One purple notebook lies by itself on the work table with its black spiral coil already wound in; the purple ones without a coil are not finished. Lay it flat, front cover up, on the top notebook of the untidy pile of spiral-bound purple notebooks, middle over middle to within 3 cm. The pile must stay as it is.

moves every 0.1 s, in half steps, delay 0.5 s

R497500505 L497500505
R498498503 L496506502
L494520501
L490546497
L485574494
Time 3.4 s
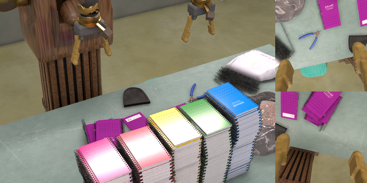C537 R467691546500600500412500453100e407609592 L557698596500600500412500453100e516607654

L477600491
L474618489
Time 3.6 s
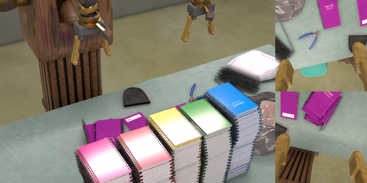C537 R467691546500600500412500453100e407609592 L557698596500600500412500452100e516607654

L472630487
L472634487
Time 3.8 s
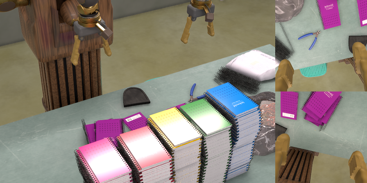C537 R467691546500600500412500453100e407609592 L557700596500600500412500452100e516607654

L471636489
L471638489
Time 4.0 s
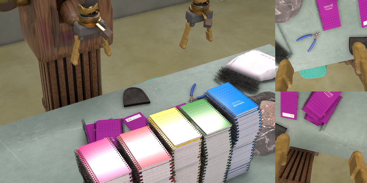C537 R467691546500600500412500453100e407609592 L556707595500600500412500452100e517609652

L473638490
L474638489
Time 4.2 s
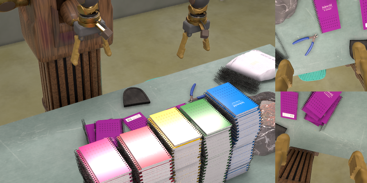C537 R467691546500600500412500453100e407609592 L554717594500600501412500452100e518612648

L477632491
L482622494
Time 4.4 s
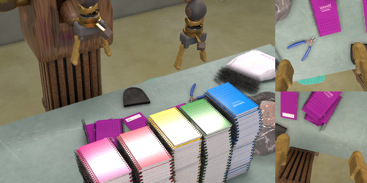C537 R467691546500600500412500453100e407609592 L552728592500600501412500452100e520617642

L487602498
L493576500
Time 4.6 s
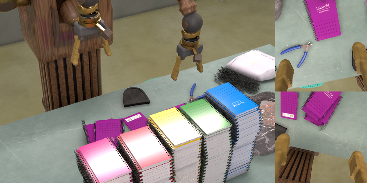C537 R467691546500600500412500453100e407609592 L550739591500600501412500453100e521623637

L494548501
L496524502498500499500
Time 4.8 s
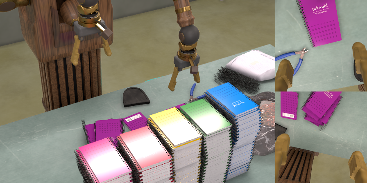C537 R467691546500600500412500453100e407609592 L548750590499600501412500452100e523630632

hold
hold
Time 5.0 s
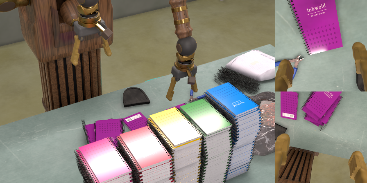C537 R467691546500600500412500453100e407609592 L547760589500600501412500452100e524638627

hold
L499498504
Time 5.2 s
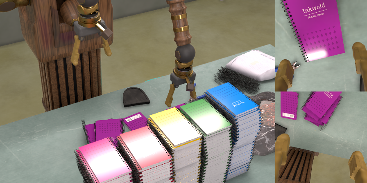C537 R467691546500600500412500453100e407609592 L546767589500600501412500452100e525644625

hold
L498496506
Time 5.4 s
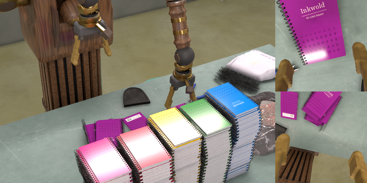C537 R467691546500600500412500453100e407609592 L546769589500600500412500452100e525646624

L498496506
L498496506
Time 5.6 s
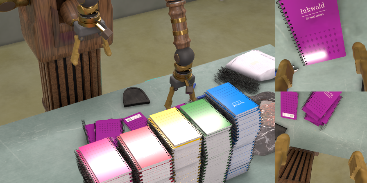C537 R467691546500600500412500453100e407609592 L546769589500600500412500452100e525646624

hold
hold
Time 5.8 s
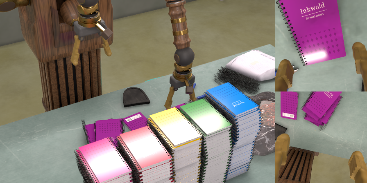C537 R467691546500600500412500453100e407609592 L546769589500600500412500452100e525646624

L498510503
L498522503
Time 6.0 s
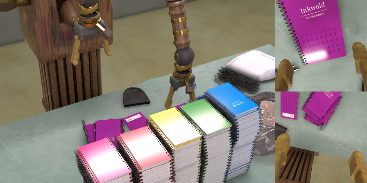C537 R467691546500600500412500453100e407609592 L546769589500600500412500452100e525646624

L499536502
L499542502
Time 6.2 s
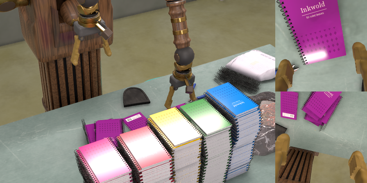C537 R467691546500600500412500453100e407609592 L546768589500600500412500452100e525646624

L498540503
L498532503
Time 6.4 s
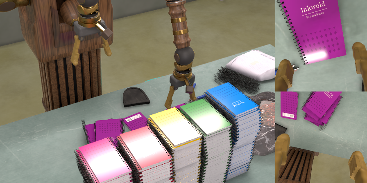C537 R467691546500600500412500453100e407609592 L546768589500600500412500452100e525646624

hold
hold
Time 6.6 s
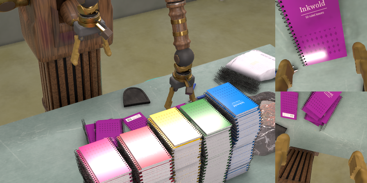C537 R467691546500600500412500453100e407609592 L546771589500600500412500452100e525647624

hold
L499500502500500500488
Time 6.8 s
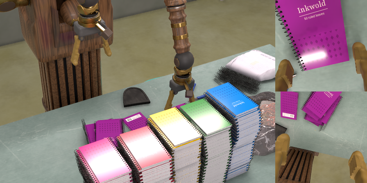C537 R467691546500600500412500453100e407609592 L546774589500600500412500452100e526650623

hold
hold
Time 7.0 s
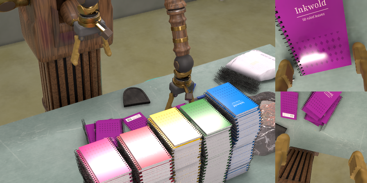C537 R467691546500600500412500453100e407609592 L546777589500600500412500452100e526653622

hold
L497502505
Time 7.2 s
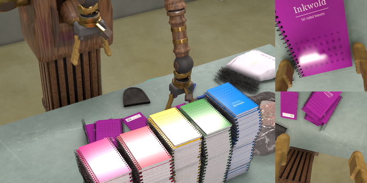C537 R467691546500600500412500453100e407609592 L546777589500600500412500452100e526654622

L491500509
L484498516500502500500
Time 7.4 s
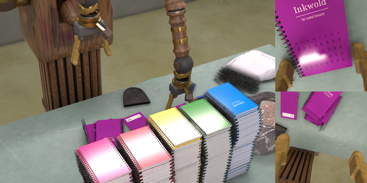C537 R467691546500600500412500453100e407609592 L546777589500600500412500452095e526654622

L469498532500504500500
L458498549499506502500
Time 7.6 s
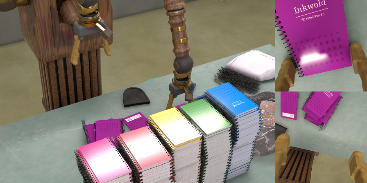C537 R467691546500600500412500453100e407609592 L546777589500600500412500452092e526653622

L450498573499506502500
L451500593499506502500
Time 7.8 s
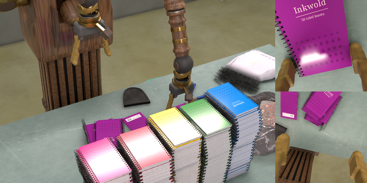C537 R467691546500600500412500453100e407609592 L546777589500600500412500452092e526653622

L455500608500506500500
L459502616502506501500
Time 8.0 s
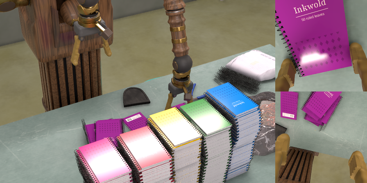C537 R467691546500600500412500453100e407609592 L545777590501600500412501453092e525653622

L461502620
L458502620500502503500
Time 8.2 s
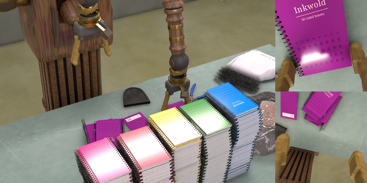C537 R467691546500600500412500453100e407609592 L542777594501600500411500454092e525651622

L455502618
L449502616500498503500
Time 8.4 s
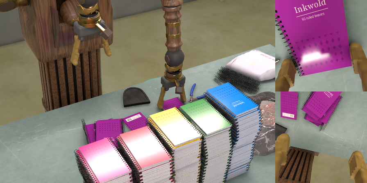C537 R467691546500600500412500453100e407609592 L538777601501600499410500456091e525648623

L444502612502494501500
L440502607502492501500
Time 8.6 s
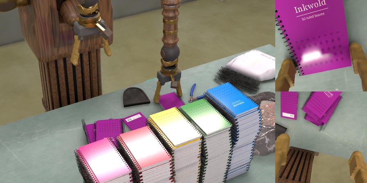C537 R467691546500600500412500453100e407609592 L535777610501600500409501457091e525646624

L445502598502492501500
L452502584499492502500
